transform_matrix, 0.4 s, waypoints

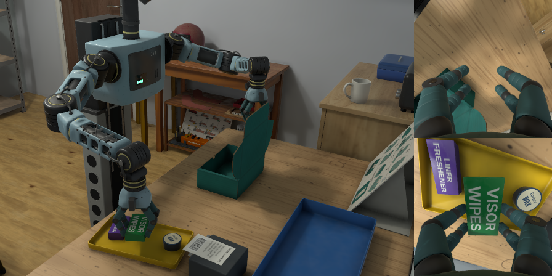R 486 -527 73, 0 0 -100, 88 48 0, 48, tips 19 -31 131, 19 33 131, -19 32 131, -19 -32 131. L 493 214 151, 1 1 -100, 62 78 1, 44, tips 19 30 131, 19 -30 132, -19 -30 131, -19 30 131. Base. Camera 1129 -1275 798, -45 79 -42, 86 51 3
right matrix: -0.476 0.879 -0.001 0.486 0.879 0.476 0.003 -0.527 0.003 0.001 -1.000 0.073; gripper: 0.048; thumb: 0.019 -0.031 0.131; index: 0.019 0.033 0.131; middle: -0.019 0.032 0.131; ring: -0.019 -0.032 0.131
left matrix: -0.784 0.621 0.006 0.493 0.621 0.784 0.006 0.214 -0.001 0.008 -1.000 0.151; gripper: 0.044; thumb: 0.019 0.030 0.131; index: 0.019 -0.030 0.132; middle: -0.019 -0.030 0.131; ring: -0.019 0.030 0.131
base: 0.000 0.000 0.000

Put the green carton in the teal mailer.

right matrix: -0.705 0.709 -0.001 0.495 0.709 0.705 0.001 -0.389 0.001 0.000 -1.000 0.108; gripper: 0.033; thumb: 0.019 -0.023 0.129; index: 0.019 0.020 0.128; middle: -0.019 0.019 0.128; ring: -0.019 -0.020 0.129
left matrix: -0.784 0.621 0.006 0.493 0.621 0.784 0.004 0.214 -0.002 0.007 -1.000 0.151; gripper: 0.043
